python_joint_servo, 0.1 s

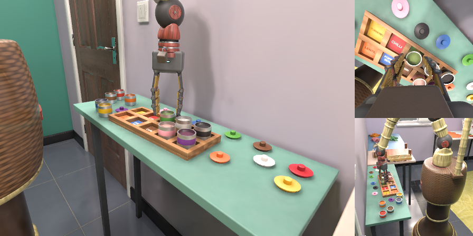R joints 13 25 41 90 0 24 -59, 542 -115 68, 0 0 -100, 72 -69 0, 58. Torso joints 325. Camera 184 -646 275, 56 75 -35, 81 -59 4
arm.servo_j([0.223, 0.437, 0.721, 1.570, 0.002, 0.413, -1.034])
arm.gripper.move(0.058)
torso.move(0.325)

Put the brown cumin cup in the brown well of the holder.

arm.servo_j([0.213, 0.388, 0.707, 1.599, 0.002, 0.447, -1.024])
